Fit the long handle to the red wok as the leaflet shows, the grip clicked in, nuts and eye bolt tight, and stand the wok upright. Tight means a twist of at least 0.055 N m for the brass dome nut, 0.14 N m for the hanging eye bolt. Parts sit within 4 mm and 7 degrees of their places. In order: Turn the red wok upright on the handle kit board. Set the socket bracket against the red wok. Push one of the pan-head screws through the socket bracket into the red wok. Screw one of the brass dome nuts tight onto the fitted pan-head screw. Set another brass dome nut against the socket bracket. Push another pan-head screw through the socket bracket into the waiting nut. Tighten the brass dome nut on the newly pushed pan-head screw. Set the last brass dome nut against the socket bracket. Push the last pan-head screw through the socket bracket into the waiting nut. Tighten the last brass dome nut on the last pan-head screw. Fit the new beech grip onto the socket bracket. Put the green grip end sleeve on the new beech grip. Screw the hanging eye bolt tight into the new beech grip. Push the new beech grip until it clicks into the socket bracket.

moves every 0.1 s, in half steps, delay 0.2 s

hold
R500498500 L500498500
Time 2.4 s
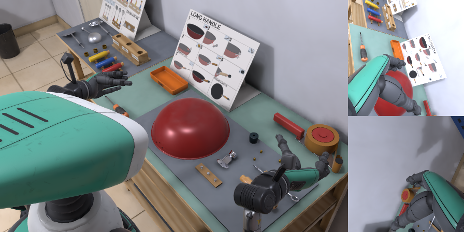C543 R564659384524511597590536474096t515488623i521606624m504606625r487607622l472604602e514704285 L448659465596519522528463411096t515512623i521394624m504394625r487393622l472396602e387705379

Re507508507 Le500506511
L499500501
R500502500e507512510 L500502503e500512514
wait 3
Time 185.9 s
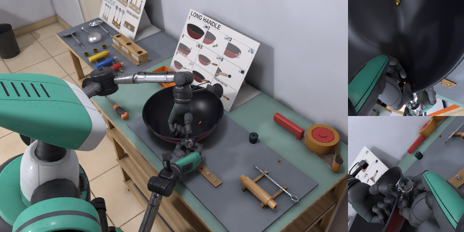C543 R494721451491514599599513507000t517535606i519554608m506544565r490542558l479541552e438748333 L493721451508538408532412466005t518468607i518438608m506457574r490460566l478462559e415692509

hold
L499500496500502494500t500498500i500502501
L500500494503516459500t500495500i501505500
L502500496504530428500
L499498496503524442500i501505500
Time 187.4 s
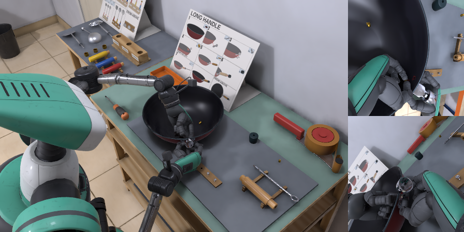C543 R494721450491514599599513507000t517535606i519554608m506544565r490542558l479541552e438748333 L493721451507538408450421464000t519463607i519445608m507456569r490460561l479461556e399693514

L502498496501508475500i506525478m500500497r500499497l500499498
hold
hold
Lt500480486i505520485m500499499l500500499
Lt500493496i502508496m500499500l501500500
Lt500501500i500499500m500500501r500500501l500500501
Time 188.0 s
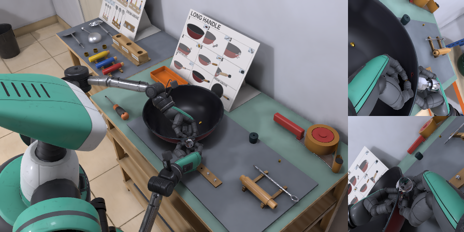C543 R494721450491514599599513507000t517535606i519554607m506544565r490542558l479541552e438749333 L493721451507538408419448472000t520463607i519445608m507456564r491459557l479460552e388693515

hold
Lt500502500i499498500
Lt500503500i499497500
Lt500505500i499494500m500500501r500500501l500501501
Lt499502500i499493500m500500502r500500502l501501502
Lt498501500l501502503
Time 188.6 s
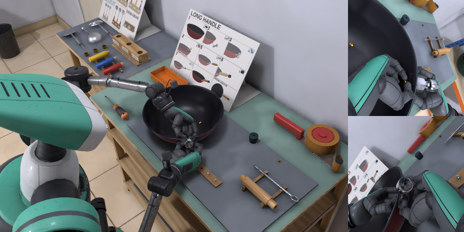C543 R494721451491514599599513507000t517535606i519554608m506544565r490542558l479541552e438749333 L493721451507538408419449472002t520466607i518443608m507456565r491459558l478460553e388693515

Lm500500506r500500502
L500502497498498510500i499497501m500500506r499500502l500500502
L499502499494484547500t499500500m500500506l500500502
L497502497490466586500m500500502r500500502
L499502496491458607500m500500502r500500502l500500502e590498487
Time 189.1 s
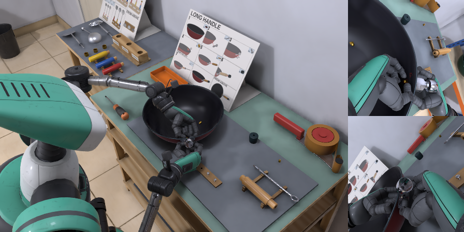C543 R494721451491514599599513507000t517535606i519554608m506544565r490542558l479541552e438749333 L493721451507538408422444471006t518468607i518438607m507456572r490459562l479461557e389693515

L499502496493460606500i500499502r500500502
L499502496497474569500r500500502
Li500500502r500500502l500499501
L496502496498498507500i499499502
hold
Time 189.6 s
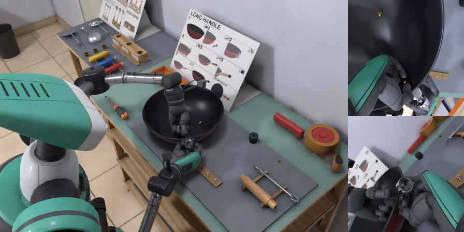C543 R493721451491514599599513507000t517535606i519554608m506544565r490542558l479541552e438748333 L493720451507538408491408461005t518468607i518438607m507456574r490459565l479461559e406692512

L499500496
Rt502505498i500497499m500501499r500500499 L499500496500504497500t500498500i500501502
L500502497501514469500t500495500i500504501
L502502496503522445500i501505500
L499500496503518456500i501505500
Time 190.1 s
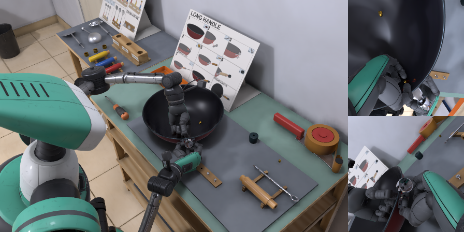C543 R494721451491514599599513507000t517535606i519554608m506545565r490542558l479541552e438748333 L493720451507538408487409461004t518467607i518440608m507456574r490459566l478461560e407692512

Lt500503499i501505500
Lt500498497i500504498m500500499
Lt502486491i503513491m500500497r500500498l501500498
Lt503477485i505520483r500500497
L499498496499504493500t504476484i506522481m500500497l501500497
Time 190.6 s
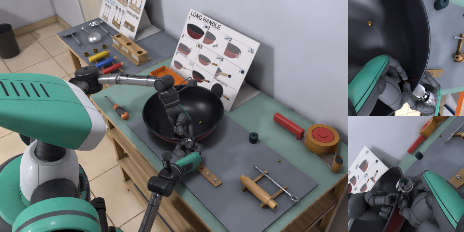C543 R494721451491514599599513507000t517535606i519554608m506545564r490542557l479541552e438748333 L493721451507538408461416462000t518465606i519445608m507456574r490459566l478461560e399693514

L502500496501518458500t504475483i506524480m500500497r500500497
L503500494504534419500m500500497r500500497l501500498
L502498496506538407500t503475482m500500497l500500498e436498505
L500498494507534414500m500500497r500500497l500500498
L503496494505528429500
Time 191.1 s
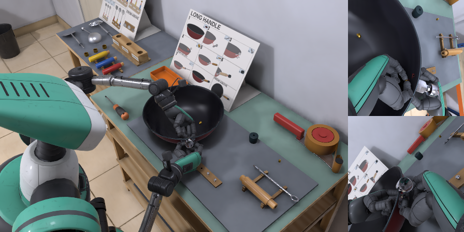C543 R494721450491514599599513507000t517536606i519555607m506545564r490542557l479541552e438748333 L493721451506538408427439470000t520463606i519444608m507456569r490459561l479461556e392693515

L503498494503516459500i506525479m500500497r500499497l500499498
hold
Lt500475481m500500497l500499498
Lm500499498r499499498l500499498
Lt499483488i504518487r500499499l500500499
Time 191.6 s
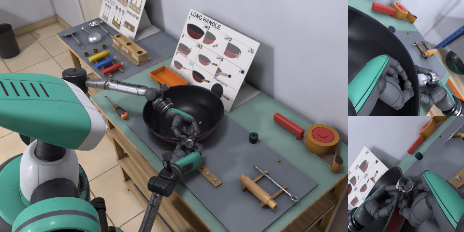C543 R494721450491514599599513507000t517536606i519555607m506545564r490542557l479541552e438748333 L493721451507539408405475482000t521463606i519444608m507456565r490459558l479460553e385695515

Lt500496498i501505498m500500501r500500501l500500501
Lt500501500i500499500
Lt500502500i500498500
Lt501502500i500497500
Lt500503500i499497500
Lt500503500i499495501
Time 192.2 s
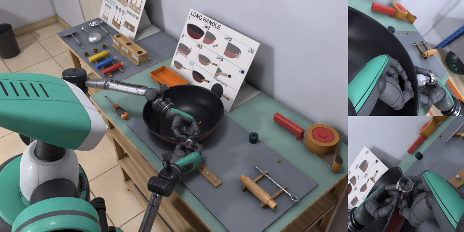C543 R494721450491514599599513507000t517536606i519554608m506545564r490542557l479541552e438748333 L493721451507538408405475482000t521464606i519444608m507456564r490458558l478459553e385695515

L500498500i499494501
Li499494502
hold
L500500497497496511500i499496502
L500500497495484541500
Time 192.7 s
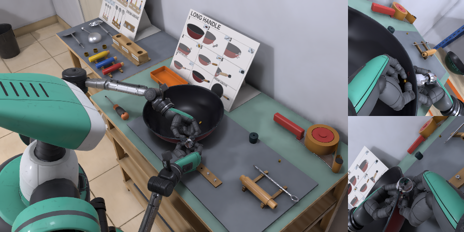C543 R494721451491514599599513507000t518536606i519555608m506545564r490542557l479541552e438748333 L493721451507538408405475482005t521467606i518440607m507456564r490458558l478459553e385694515

L499502499494474569500
L499504499493466586500i499497503
L497504497493460600500
L497504497493466586500
L499502496497482547500
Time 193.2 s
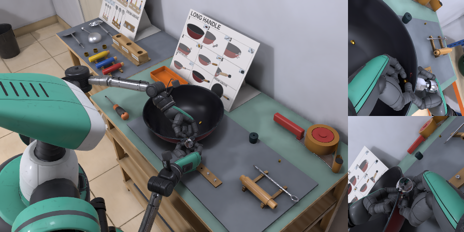C543 R494721451491514599599513507000t518536606i519555608m506545564r490542557l479541552e438748333 L493720451507537408427438470006t521468606i518438608m507456564r490458558l478459553e390693515

hold
Li499497502
hold
L499504496500502500500t496495500i500505501m499501510r500501508l501502507
L499504496500504494500i500505500
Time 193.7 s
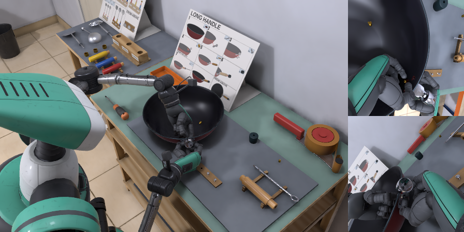C543 R493721451491514599599513507000t518536606i519554608m506545564r490542557l479541552e438748333 L493720451508538408461416462005t521468606i518439608m507456564r490458558l478459553e399693514

L499502496499504493500i501505500
Lt500503500i501505500
Li500501500
Lt501492495i502509494m500499499r500500499l500500499
Lt502480488i504517487m500500497r500500497l500500497
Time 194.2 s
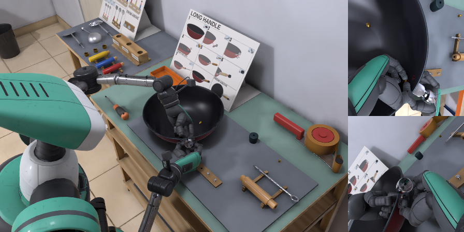C543 R493721451491514599599513507000t518536606i519554608m506545564r490542557l479541552e438748333 L493721451507538408457418462000t518465607i519444609m506457574r490459566l479461560e398693514

Lt503475483i505523481l501500497
L502500496501512477500m500500497r500500497
L502500496503528434500t504475482i506524480m500500497r500500497l501499497e452496507
L500500494506538410500t503475482m500500497
L500498494506538410500m500500497r500500497l500500498
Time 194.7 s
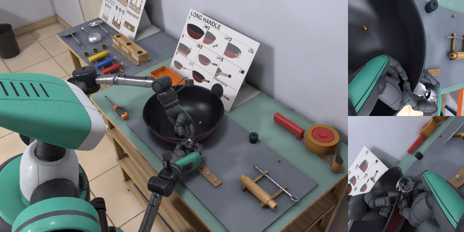C543 R494721450491514599599513507000t518536606i519555608m506545564r490542557l479541552e438748333 L493721451506538408445424465000t519463606i519445608m506457570r490460562l479461557e397693514

L502498496505534418500i506525479m500500497r500500497l500500498
L502498496505520444500
L502498496501506475500m500500497r500499498l500499498
hold
hold
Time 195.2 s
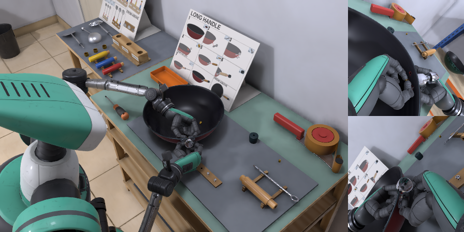C543 R494721450491514599599513507000t518536606i519554608m506545564r490542557l479541552e438749333 L493721451507539408404479484000t521463606i519444608m506457566r491460558l479460553e385695515

Ri500497500 Lt500479485i505522483m500499499r499499499l500499499
Rt501502499i500499500 Lt499490494i502510494r500500499
Rt500499500i500501500 Lt500501500i500500501m500500501r500501500l500500501
Li500499500r500501501l500501501
Rt500498500i500502500 Lt501502500i500498500r500500501
R499500501t500497501i499503501 Lt501503500i500497500
Rt500494501i499506501r500500501 Lt500505500i499494500
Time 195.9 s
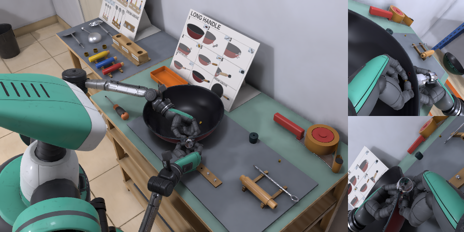C543 R494721451491514599599513507000t517535605i519555607m506545564r490542557l479541552e438749333 L493721451508538408403480484000t521464606i519444608m506456565r490459558l478460552e384695515

Rt500493501i498509501m500499505r500500502l500498502 Lt498506501i498491500m500501504r500500502l501501503
Rt501494502i499509501m500500504r500497504l501497503 Lt497504500i498490500m500500506l501501504
Rt500496501m500500506r500497504l500499505 Lm500500506r500501506l500501503
Rt501497501i500501500m500500505r500498504l500500504 Li499496500m500499505l500500502
Ri500498500m500499505 Lt498500500i499496501m500500504r500500505l500500504
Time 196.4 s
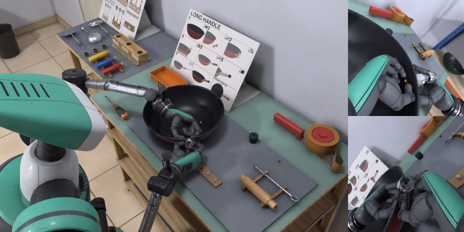C543 R493721451491514599599513507011t517529606i517565608m506544568r490540560l479538555e438749333 L493721451508538408403480484009t519470607i518435607m506457570r490459560l479461555e385695515

Rr500500502l500500502 Lt499496498i500503499m500500502l501500503
Ri500498500r500500502 L500494511500502500500t500491497i501508498m500500498r499499498l500499499
R500500497t500500501m500500501 L498484527t501487495i502513495m500500497l501500497
R501504483r500501501 L496470539t501489495i502511495m500500497l501500497
R502506465t500501501r500501501 L494458544t500508503i499496503m500500502r500500502l500500502
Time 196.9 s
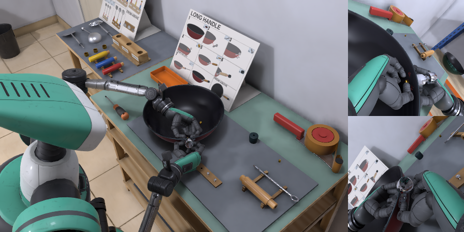C543 R493721451491514599599513507012t518527606i518564608m506543574r490539565l478539559e438749333 L493720452507538408403479484002t518465604i518438606m506457572r490459564l479461558e384695515

R505504441499498499500t500503500 L497458544507502499500m500500502r500500502
R509502422496496496500t500504499 L502464540513506496500t499511504m500500502r500500502
R512500434485490484500t500503499e547460409 L506480530526512492500m500500502r500500502l500500501
R514498459473482471500e580444422 L508498523536516488500
R519496479464476462500e597432442 L511510520541518486500
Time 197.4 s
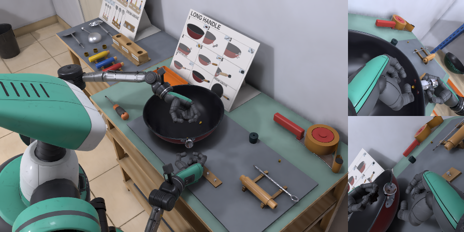C543 R495723437490517598599510509009t518530607i518563608m506543574r490540566l478539559e438746321 L493711463505544410403483486008t518470606i518437608m506457573r490459565l478461559e382691515

R519498488460472458500e596426459 L512514519544518486500l501500501
R519496491457470455500 L512512516544520486500
R517498492456470456500 L511512514544520486500
R516498493456472456500 L509514516544518486500
R514498495457472455500 L509514516544518486500
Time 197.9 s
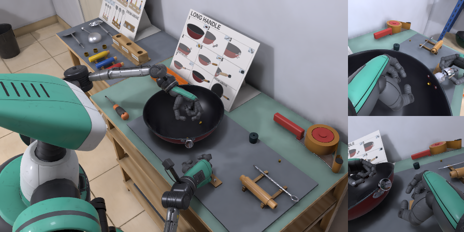C543 R499723432481554582592481533008t518531606i518563608m506543574r490540566l478539559e460729306 L496715469499574433400498500009t517470606i518436608m506457574r490459566l479461560e389693515

R513498496457472455500 L510514513546520484500
R514498495457472455500 L510514513546520484500
R513498496457470455500 L508516514544518486500
R511500498457470455500 L508516514544518486500
R510502496457472455500 L507518513543520484500
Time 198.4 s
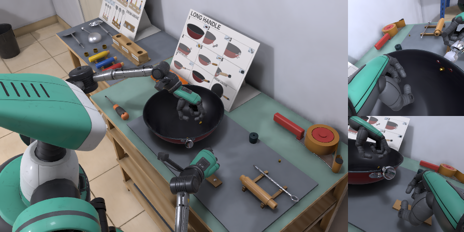C543 R504725429494587549568468565008t518531606i518563608m506543574r490540566l478539559e475714307 L499720475502595469402508520009t517470606i518436608m506457574r490459566l479461560e394693515

R510502496457472455500 L507518513543520484500
R510502496457472455500 L507518513544520486500
R509504495457472455500e525462526 L508518514544518486500
R509506495457472455500 L507520513544518486500
R510506493459472456500 L507520513546520484500
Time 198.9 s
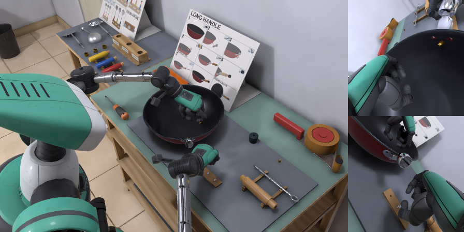C543 R508726426524596514535477591008t518531606i518563608m506543574r490540566l478539559e483704313 L501725480513599508409508541009t517470606i518436608m506457574r490459566l479461560e395693514

R507504496473482471500 L507520513546520484500
R504500499489492488500 L508520514543518484500
L504514510529512490500
hold
hold
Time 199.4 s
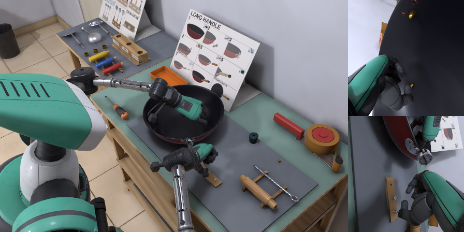C543 R511727425547588497515495599008t518531606i518563608m506543574r490540566l478539559e487698318 L504730485530586541418501558009t517470606i518436608m506457574r490459566l479461560e394694514

hold
L508512512500496500500
L516522520500492500500
L515524519500492500500
L510518513
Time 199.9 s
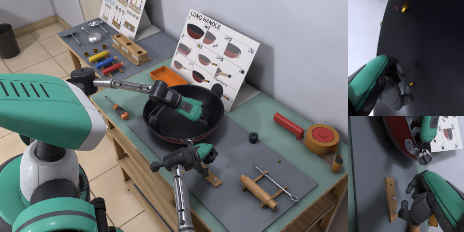C543 R511727425547588498515494599008t518531606i518563608m506543574r490540566l478539559e487698318 L505732487530585544418500557009t517470606i518436608m506457574r490459566l479461560e394695514

L504514507500498500500
L500512503
hold
hold
R500500500
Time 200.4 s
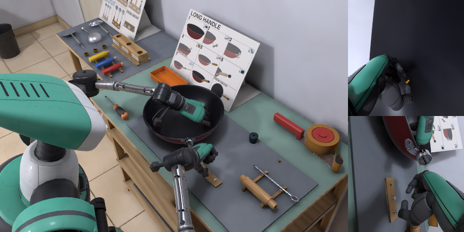C543 R510727425547588498515494599008t518531606i518563608m506543574r490540566l478539559e487698318 L507736490529585544416500554009t517470606i518436608m506457574r490459566l479461560e396697514

hold
Lt500498500i500502500
Lt500495500i500505500
hold
Li500505500
Lt500498500i500505500
hold
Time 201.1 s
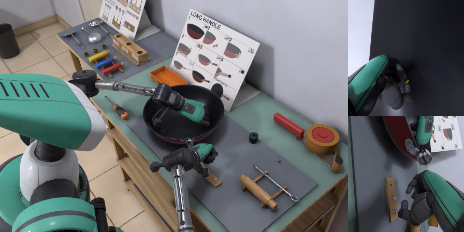C543 R510727425547588498515494599008t518531606i518563608m506543574r490540566l478539559e487698318 L507736490529585544416501554003t517467606i518440608m506457574r490459566l479461560e395697514

Lt500498500i500505500
Lt500498500i500505500
Lt500497500
Lt500502500i500501500
Lt500499498i500502498m500500499r500500499l500500499
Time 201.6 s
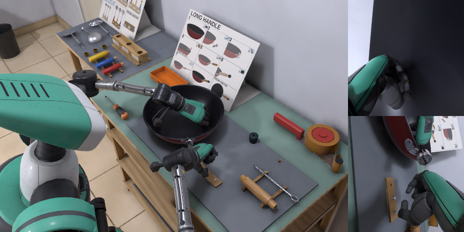C543 R510727425547588498515494599008t518531606i518563608m506543574r490540566l478539559e487698318 L507736490529585544416500554000t517464606i519446608m506457574r490459566l479461560e395697514

Lt501497498i501503498m500500497r500500497l500500497
hold
Li501503499m500500497r500500497l501500497
Lm500500497r500500497l501499498
Lt500496498i500504499m500500497l501499498
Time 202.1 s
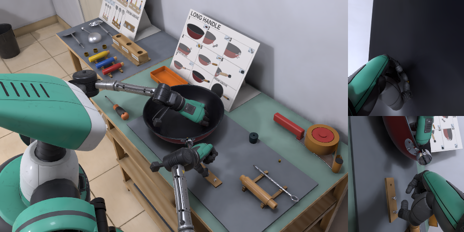C543 R510727425547588498515494599008t518531606i518563608m506543574r490540566l478539559e487698318 L507736490529585544416500554000t517464606i519447607m506457572r490459564l479461557e395697514

Lm500500497r500500497l500500498
hold
Lt501495498m500500497r500499497l500500498
hold
hold
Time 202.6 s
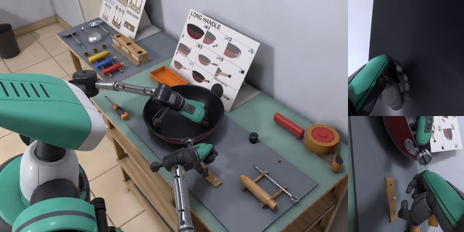C543 R510727425547588498515494599008t518531606i518563608m506543574r490540566l478539559e487698318 L507736490529585544416500554000t517465607i519448608m507457568r490460560l479460554e395697514

Lm500499499r500499499l500499499
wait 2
Lt500498499i500502499
Lt500501500i500501500m500501500l500501500
Li500499500
Lt500502500i500498500
Lt500503500i499497500
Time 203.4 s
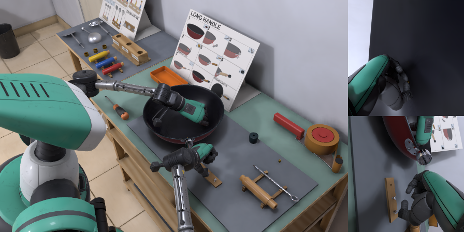C543 R510727425547588498515494599008t518531606i518563608m506543574r490540566l478539559e487698318 L507736490529585545416500554000t517465607i519448608m507456565r490458558l478459552e395697514

Lt500503500i499496501
Li499494501
Lt500499500i499494501
Lt500499500i499494501
hold
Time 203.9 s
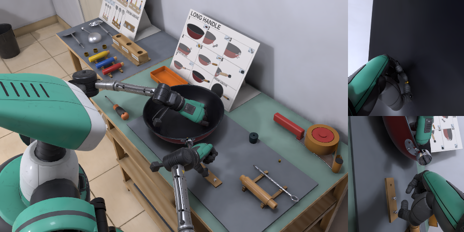C543 R510727425547588498515494599008t518531606i518563608m506543574r490540566l478539559e487698318 L507736490529585544416500554002t517468607i519445607m507457565r490458558l478460552e395697514

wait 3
L500504500
Li499498502e501494501
L501506501
L503506500
hold
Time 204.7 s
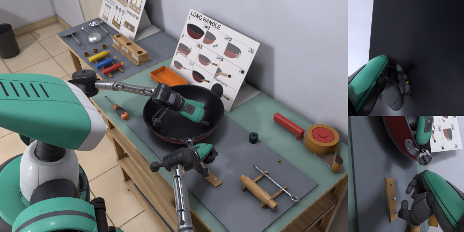C543 R510727425547588498515494599008t518531606i518563608m506543574r490540566l478539559e487698318 L506736490529585544416500554003t517467607i518442608m507457565r490458558l478460552e395696514

hold
L500504503496500504500
L500502506493500507500
L501502507491500508500i500499501
L501504507493498507500
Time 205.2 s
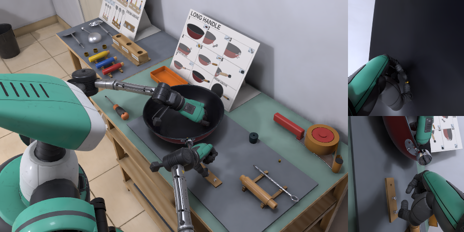C543 R510727425547588498515494599008t518531606i518563608m506543574r490540566l478539559e487698318 L506736490529586542416501555003t517467607i518442608m507457565r490458558l478460552e395696514

L500506506496498504500
L498508504
L498508504500500503500
Li500501500
hold
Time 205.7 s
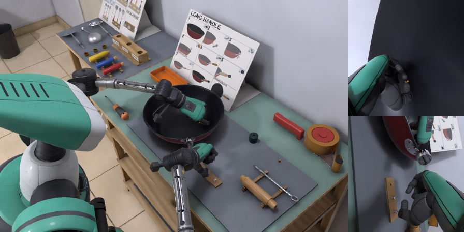C543 R510727425547588498515494599008t518531606i518563608m506543574r490540566l478539559e487698318 L506736490526589538416501554003t517467607i518441609m507457565r490458558l478460552e396695514

hold
Lt501495500i501506500m500500509r500502508l501501507
hold
Li501505500
Lt500501499i500501499
Lt500498497i500503497m500499500r500500499
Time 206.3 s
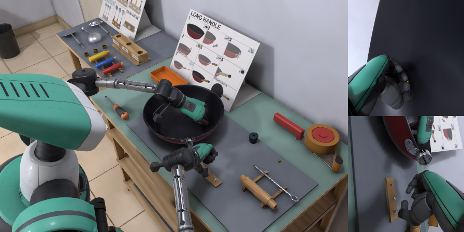C543 R510727425547588498515494599008t518531606i518563608m506543574r490540566l478539559e487698318 L506737490525589538416501555000t517464607i519446609m507457573r490460565l479461558e395695514

Lt501497497i501504497m500500497r500500497l500500497
Ll501500497
Lm500500497r500500497
Lt500496498m500500497r500500497l501499498
Li500503499m500500497l500500498
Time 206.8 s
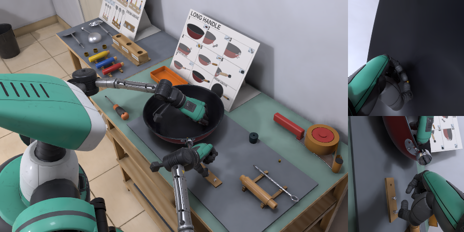C543 R510727425547588498515494599008t518531606i518563608m506543574r490540566l478539559e487698318 L506737490525589538416500554000t518465606i519447607m507457571r490460563l479461557e396696514

Lm500500497r500500497l500500498
hold
Lm500500497r500499498l500499498
hold
hold
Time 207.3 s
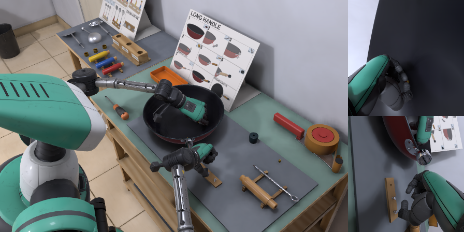C543 R510727425547588498515494599008t518531606i518563608m506543574r490540566l478539559e487698318 L506737490525589538416500555000t517465606i519447608m507456566r491460559l479460553e396696514

L501498501m500499499r499499499l500499499
L501490501
L501484501
L500482500r500499500
L499488501t500498499i500502499m500500501r500499501l500500501
Lm500500502r500500502l500501502
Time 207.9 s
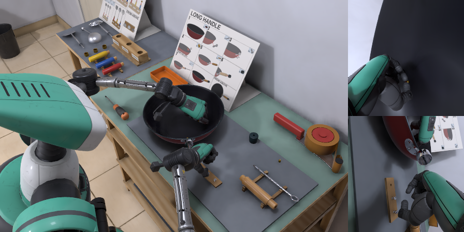C543 R511727425547588498515494599008t518531606i518563608m506543574r490540566l478539559e487698318 L506735491525589538416500554000t517465606i519446608m507456564r490458557l478459552e396695514

Lm500501503
hold
L496498498496500501500
L479496498483500511500
L459494497467500523500
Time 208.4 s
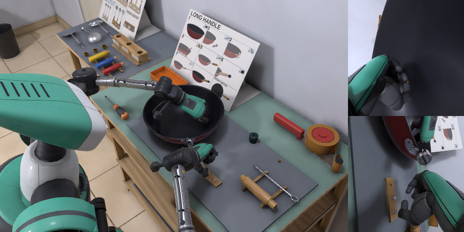C543 R510727425547588498515494599008t518531606i518563608m506543574r490540566l478539559e487698318 L506734491524589538416500554000t517465606i519446608m507457567r490458559l478460554e396695514

L449492496458500528500
L451494494455500528500
L458498490455500528500t501497499i501503499r500500501l501500501
L464500488455500528500t501496499l501500500
L472504482455500528500i501504498m500499499r500500499
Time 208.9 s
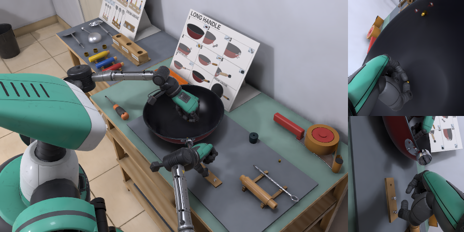C543 R510727425547588498515494599008t518531606i518563608m506543574r490540566l478539559e487698318 L495733488505600507416500554000t517465606i519446608m507457567r490458559l478460554e392692515

L479508478455500528500
L484510477455502528500
L485512478458502528500t500497498i500503498
L490512487468500522500m500500501r500500501
L496512496480500514500
